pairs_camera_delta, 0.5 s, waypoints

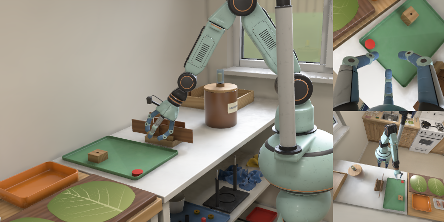R -54 90 1557, -53 81 24, 24 -12 96, 51, tips 0 -34 146, 29 17 147, -29 17 146. Base. Camera 666, -5 -96 -29

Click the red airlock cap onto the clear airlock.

position x=-54 y=+100 z=-55 rotation rx=+2.4 ry=-6.5 rz=-23.7 grip=-1 thumb thumb_x=+0 thumb_y=+0 thumb_z=+0 index index_x=+0 index_y=-1 index_z=+0 middle middle_x=+0 middle_y=+0 middle_z=+0 | base forward=+0 left=+0 turn_left=+0.0
